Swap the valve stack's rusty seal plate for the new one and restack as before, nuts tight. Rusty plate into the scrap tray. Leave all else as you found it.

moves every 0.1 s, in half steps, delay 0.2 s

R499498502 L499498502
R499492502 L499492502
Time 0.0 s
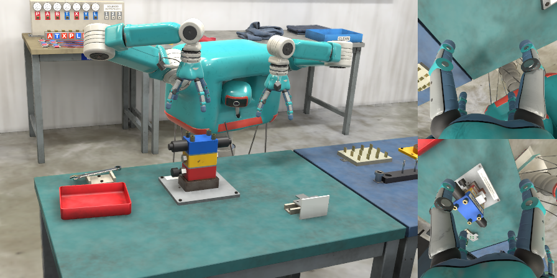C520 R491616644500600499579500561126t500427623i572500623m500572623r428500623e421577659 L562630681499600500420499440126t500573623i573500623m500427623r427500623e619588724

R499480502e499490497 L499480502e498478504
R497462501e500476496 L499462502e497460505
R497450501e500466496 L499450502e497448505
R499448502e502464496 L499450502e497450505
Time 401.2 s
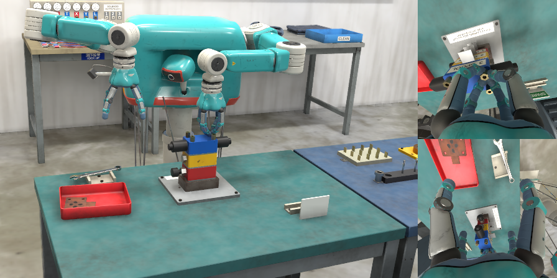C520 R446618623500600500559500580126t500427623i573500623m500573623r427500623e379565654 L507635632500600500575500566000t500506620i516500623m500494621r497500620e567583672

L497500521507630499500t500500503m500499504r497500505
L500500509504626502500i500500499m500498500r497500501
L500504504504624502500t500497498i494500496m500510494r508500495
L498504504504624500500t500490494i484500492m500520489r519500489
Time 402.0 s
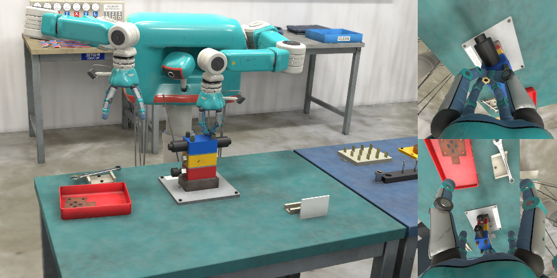C520 R446618623500600500559500580126t500427623i573500623m500573623r427500623e379564654 L507635633502600501549500413001t500503619i507500621m500489623r493500623e566583672

L499496511506638510500t500503505i501500504m500505501r502500501e511504501
L498496513509640509500i501500503e511504501
L498500514512638508500t500504502i502500500m500500499r499500498e510510502
L499500517511600505500t500510500i508500500m500495499r494500499e508506502
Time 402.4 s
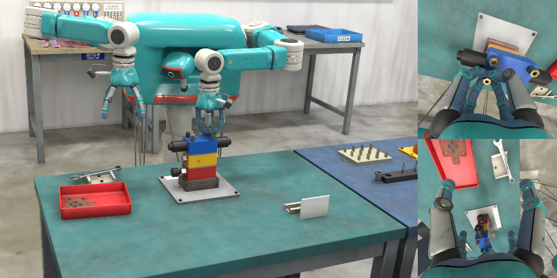C520 R446618623500600500559500581126t500427623i573500623m500573623r427500623e379566654 L506634632503600497466498406007t500507623i510500623m500487624r489500625e566581672

Li508500500r494500499
L503496517508484502500t500508500
L504498511504426500500
L501498503500392500500
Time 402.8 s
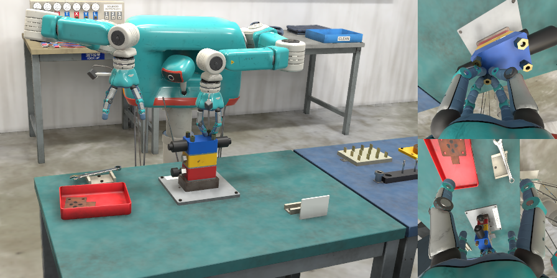C520 R446618623500600500559500580126t500427623i573500623m500573623r427500623e379566654 L506634634500600498426499433019t500516623i515500623m500483624r484500623e568582672

L499498502498382499500
L500498500498380499500r501500499
L502498496496378498500e497496501
L502498487495376497500
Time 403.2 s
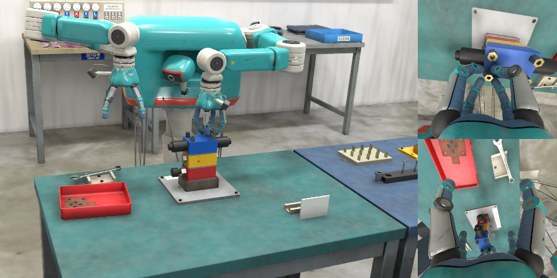C520 R446618624500600500559500580126t500427623i573500623m500573623r427500623e379566654 L506635635500600501495501400022t500519623i518500624m500483624r480500624e568583672

L499500493496376498500
L498500504496378498500
L500496504496378498500e504502502
L501498503496378498500
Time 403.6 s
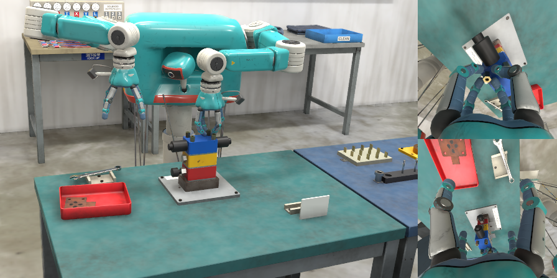C520 R446618623500600500559500580126t500427623i573500623m500573623r427500623e379564654 L506635634500600500575500434022t500518623i518500624m500483624r483500623e567583672

L500498500496378498500
L500498496496376500500m500502499e502500501
L502498487494376499500
L508498484495374497500
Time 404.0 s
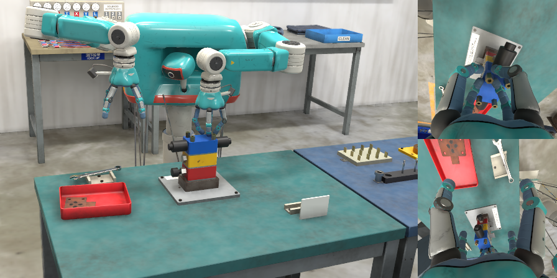C520 R446617624500600500559500580126t500427623i573500623m500573623r427500623e379564654 L506634636500600501599500516024t500518623i518500624m500481624r480500623e567583672

L503500499498376499500t500497500i497500500m500503500r501500501e501502498
L500498504498378499500t500495500i494500500m500505500r504500501
L500498504496382498500t500495500r505500500
L501498498498418499500t500495500i492500499m500505500r506500500
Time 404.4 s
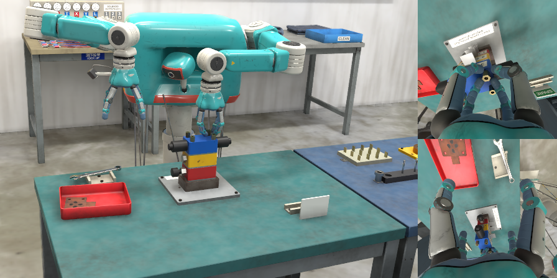C520 R446618623500600500559500581126t500427623i573500623m500573623r427500623e379566654 L506635634500600500548500588020t500517623i517500624m500484623r483500623e567583672

L503500495498464499500t500495500i490500498m500507499r506500499
L499500497500492500500t500495500i492500499m500506500r506500500
Lt500495500i493500499m500506500r506500500
L499500502500504500500t500495500i493500499m500506500r506500500
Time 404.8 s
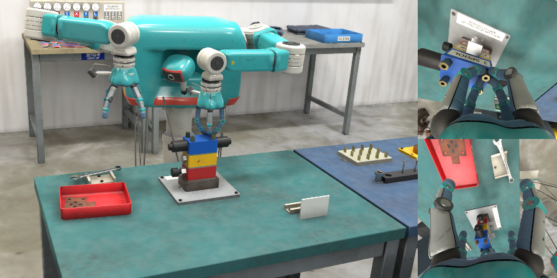C520 R446618623500600500559500580126t500427623i573500623m500573623r427500623e379565654 L506634634500600500502500600010t500511623i512500624m500487624r489500623e567584672

L500500500500536500500t500494500i498500499m500507499r507500499
L500502500502576501500t500491495i485500492m500515492r513500492
L500502500502600501500t500479485i468500476m500531477r529500477
L496502503504608502500t500470474i456500458m500541459r537500462
